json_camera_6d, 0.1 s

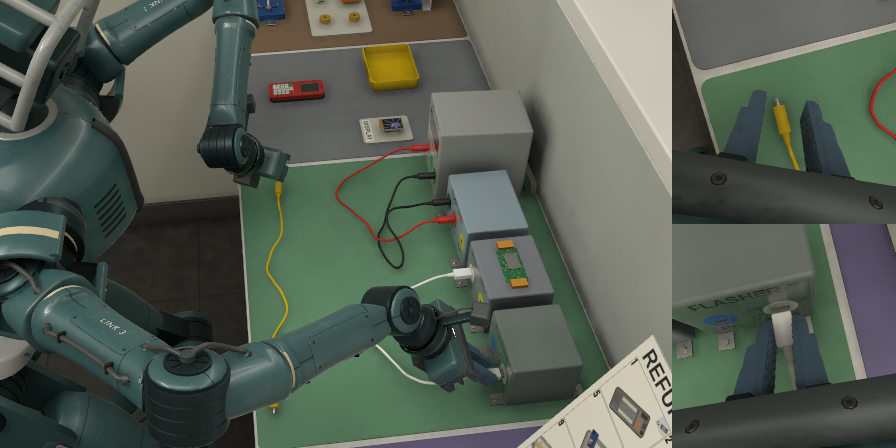R 208 205 1199, 67 46 58, 13 70 -70, 15. L -111 -98 1496, 27 9 96, 92 25 -29, 29. Base. Camera 1849, -1 -71 -71
{"right": {"position": [0.208, 0.205, 1.199], "rotation": [0.732, -0.546, -0.408, 0.129, 0.699, -0.703], "gripper": 0.015}, "left": {"position": [-0.111, -0.098, 1.496], "rotation": [0.268, -0.963, 0.009, 0.924, 0.254, -0.285], "gripper": 0.029}, "base": [0.000, 0.000, 0.000]}

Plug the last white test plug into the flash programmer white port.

{"right": {"position": [0.221, 0.203, 1.198], "rotation": [0.714, -0.559, -0.422, 0.129, 0.697, -0.705], "gripper": 0.000}, "left": {"position": [-0.110, -0.098, 1.496], "rotation": [0.269, -0.963, 0.010, 0.924, 0.255, -0.284], "gripper": 0.029}, "base": [0.000, 0.000, 0.001]}
